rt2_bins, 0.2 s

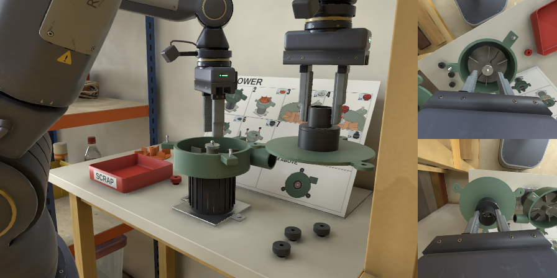R 469 -339 227, 0 0 -100, -20 98 0, 35. L 473 -113 174, 0 0 -100, 47 88 0, 45. Base. Camera -8 -564 304, 70 68 -23, 69 -72 0

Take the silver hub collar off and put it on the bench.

0 128 128 128 128 128 128 197 127 128 122 128 128 128 151 128 128 128
